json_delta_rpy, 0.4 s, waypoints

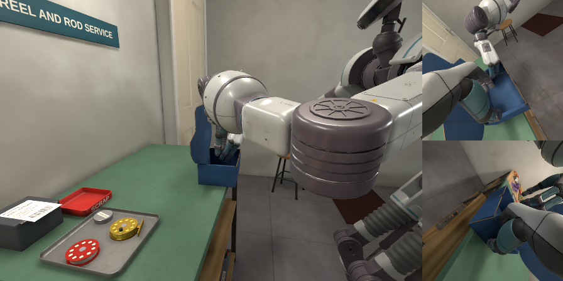R 679 -91 861, 48 3 -88, -6 100 0, 5, tips 22 45 152, 30 71 154, 6 71 153. L 673 80 962, 6 8 -99, -6 99 8, 62, tips 21 -17 153, 30 -100 155, 6 -100 155. Base. Camera 518 856 1211, 23 -94 -27, -97 -23 -1

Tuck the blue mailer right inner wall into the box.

{"right": {"position": {"x": 0.0, "y": 0.2, "z": -0.1}, "rotation": {"roll": -0.1, "pitch": 0.0, "yaw": -0.2}, "grip": 0.00, "thumb": {"thumb_x": -0.7, "thumb_y": 6.5, "thumb_z": -1.8}, "index": {"index_x": -0.2, "index_y": -3.2, "index_z": -1.0}, "middle": {"middle_x": 0.1, "middle_y": -3.7, "middle_z": -1.4}}, "left": {"position": {"x": 11.7, "y": -62.6, "z": -4.7}, "rotation": {"roll": -12.2, "pitch": -2.7, "yaw": 5.6}, "grip": 0.62, "thumb": {"thumb_x": 0.1, "thumb_y": 5.0, "thumb_z": 0.0}, "index": {"index_x": 0.0, "index_y": -4.8, "index_z": -0.1}, "middle": {"middle_x": 0.0, "middle_y": -5.9, "middle_z": 0.0}}, "base": {"forward": -0.2, "left": -0.1, "turn_left": 0.0}}
